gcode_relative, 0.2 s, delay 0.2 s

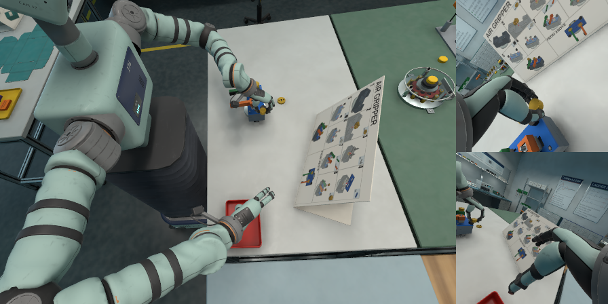R 387 -307 1086, 14 50 -85, 88 32 34, 81, tips 13 -10 103, 18 89 104, 3 90 105. L 454 67 981, -1 1 -100, -100 8 1, 19, tips 13 -23 105, 18 -56 105, 4 -55 105. Base. Camera 386 -480 1714, -9 46 -88, 99 -3 -12

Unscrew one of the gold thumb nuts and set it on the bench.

T2 G91 G1 X13.8 Y-25.4 Z-22.2 A-0.1 B-0.3 C-13.9 S4.4
